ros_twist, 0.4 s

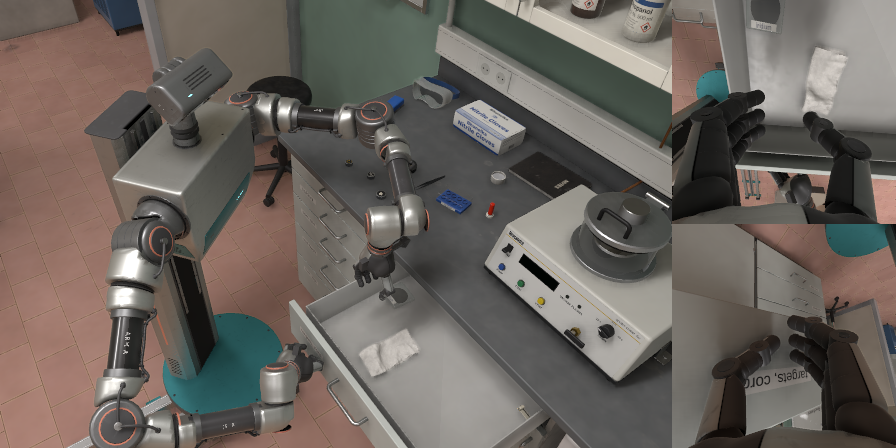R 409 -197 777, -1 73 -68, -100 -2 0, 9, tips 0 -14 144, 23 13 146, 0 13 146, -23 13 146. L 541 -30 923, -2 3 -100, 78 -63 -3, 44, tips 0 32 145, 23 -30 147, 0 -30 147, -23 -29 147. Base. Camera 728 -940 2056, -22 68 -70, 95 31 1

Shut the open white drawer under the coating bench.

right_twist: {linear: {x: 0.099, y: 0.124, z: 0.000}, angular: {x: 0.00, y: 0.00, z: 0.00}}
right_gripper: {position: 0.010}
right_thumb: {thumb_x: 0.000, thumb_y: -0.004, thumb_z: 0.002}
right_index: {index_x: 0.000, index_y: 0.000, index_z: 0.000}
right_middle: {middle_x: 0.000, middle_y: 0.000, middle_z: 0.000}
right_ring: {ring_x: 0.000, ring_y: 0.000, ring_z: 0.000}
left_twist: {linear: {x: -0.161, y: 0.120, z: 0.129}, angular: {x: -0.04, y: -0.03, z: 0.02}}
left_gripper: {position: 0.044}
left_thumb: {thumb_x: 0.000, thumb_y: 0.000, thumb_z: 0.000}
left_index: {index_x: 0.000, index_y: 0.000, index_z: 0.000}
left_middle: {middle_x: 0.000, middle_y: 0.000, middle_z: 0.000}
left_ring: {ring_x: 0.000, ring_y: 0.000, ring_z: 0.000}
cmd_vel: {linear: {x: 0.000, y: 0.000}, angular: {z: 0.000}}
